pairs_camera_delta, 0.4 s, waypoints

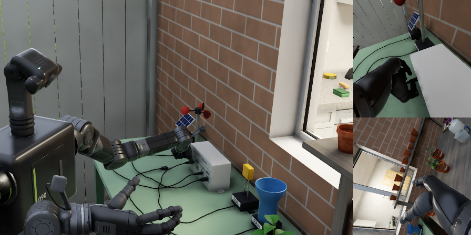R -43 160 957, 67 -39 63, 74 46 -50, 96, tips 15 -12 123, 21 106 124, 4 106 125, -13 107 122, -28 104 102. L 57 197 2123, 32 82 47, 39 34 -86, 12, tips 17 -28 106, 18 -65 108, 7 -44 67, -10 -41 59, -22 -41 53. Base. Camera 984, 3 -93 -35

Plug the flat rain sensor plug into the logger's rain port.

R: position x=-1 y=+0 z=+0 rotation rx=+0.1 ry=+0.0 rz=+0.0 | L: position x=-67 y=-32 z=-21 rotation rx=+4.0 ry=+6.2 rz=-9.6 grip=+1 thumb thumb_x=+0 thumb_y=+0 thumb_z=+0 index index_x=+0 index_y=-2 index_z=+0 middle middle_x=-1 middle_y=+1 middle_z=+7 ring ring_x=+0 ring_y=+1 ring_z=+5 little little_x=+1 little_y=+2 little_z=+5 | base forward=+0 left=+0 turn_left=+0.0
